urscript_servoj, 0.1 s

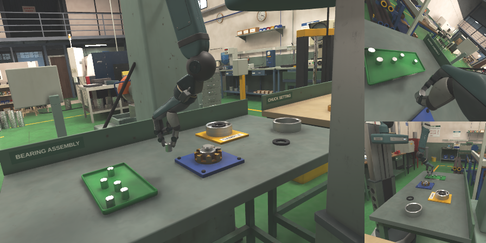R joints -46 72 121 -51 0, 329 300 98, 0 0 -100, 70 72 0, 5, tips 15 33 124, 15 62 125, 6 45 64. Torso joints 969. Base. Camera -348 425 318, 94 -24 -23, -27 -96 -9
servoj([-0.8015, 1.2645, 2.1132, -0.8857, 0.0021])
rq_move(241)
set_thumb([0.015, 0.033, 0.124])
set_index([0.015, 0.062, 0.125])
set_middle([0.006, 0.045, 0.064])
set_torso([0.969])
set_base([0.000, 0.000, 0.0000])

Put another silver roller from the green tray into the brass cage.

servoj([-0.7005, 1.2910, 2.2029, -1.0017, -0.0021])
rq_move(255)
set_thumb([0.017, 0.048, 0.119])
set_index([0.018, 0.047, 0.121])
set_middle([0.006, 0.045, 0.063])
set_base([0.000, 0.000, -0.0002])
